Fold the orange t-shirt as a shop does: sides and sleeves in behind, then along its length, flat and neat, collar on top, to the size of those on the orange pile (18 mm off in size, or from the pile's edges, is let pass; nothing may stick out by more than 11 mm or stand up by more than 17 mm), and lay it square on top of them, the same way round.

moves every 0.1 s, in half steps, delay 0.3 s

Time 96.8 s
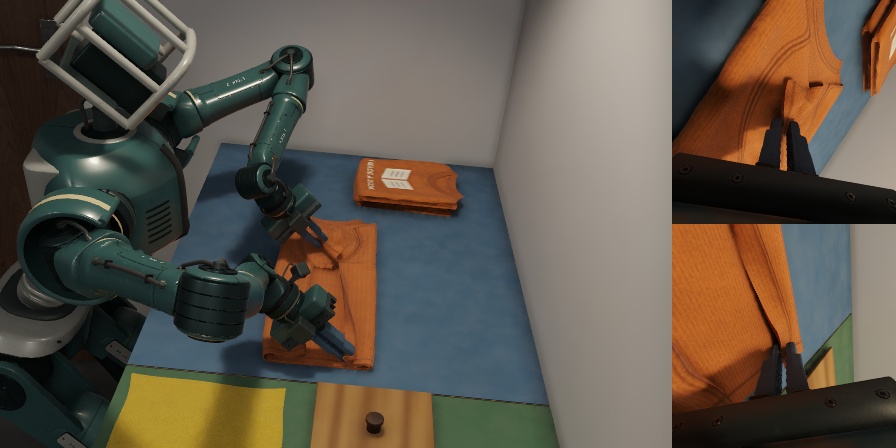C531 R525729513576564494564423495011e475658451 L513726596561574528567433531013e494654649

R500484500501500510500 L498486499496500507500e488486511
R500482500501500513509 L498484499496500509513
R500482500501500517500 L500480500495500511500
R498480499502500523510 L498482499493500514517
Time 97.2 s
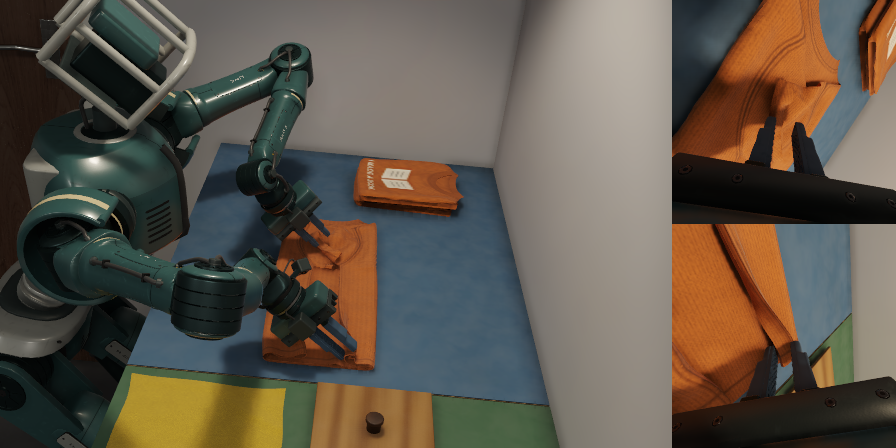C531 R525727513575566494566425495018e474657450 L513724596560575527568434532022e493653649

R498482499503500528500 L497484501491500518500
R497486501503500531511 L497486498490500522519
R499494502503500536500 L497494498489500524500
R499500502503500538511 L497500498488500525518
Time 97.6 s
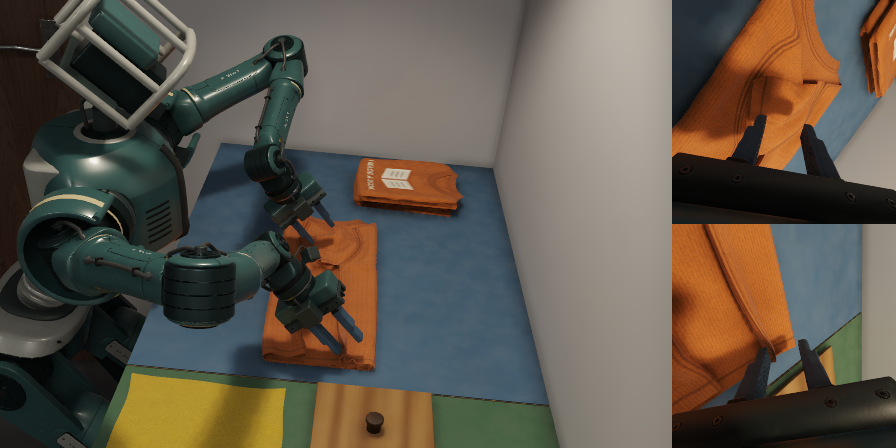C531 R525722513562578495578438494036e470651449 L513720596551583523575444535047e489651655

R497506501503500538500e508492513 L497506498488500525500
R497508501503500538506 L497508498488500525510
R498508499502500537500 L497508498489500524500
R498510499503500536500 L497508498490500522500
